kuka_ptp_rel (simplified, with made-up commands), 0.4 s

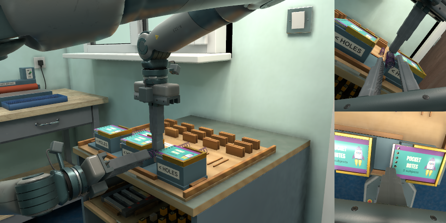R joints 100 6 -110 98 -82 69 -91, 535 67 95, -1 0 -100, 0 -100 0, 0. L joints 5 24 -69 129 -71 -75 113, 475 65 74, 100 -1 0, 0 -75 66, 29. Torso joints 709. Base. Camera 42 -500 360, 67 71 -23, 72 -69 -3

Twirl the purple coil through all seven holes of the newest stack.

L: PTP_REL {A1 -3.81, A2 -1.59, A3 4.36, A4 -0.12, A5 -0.93, A6 4.46, A7 36.23}
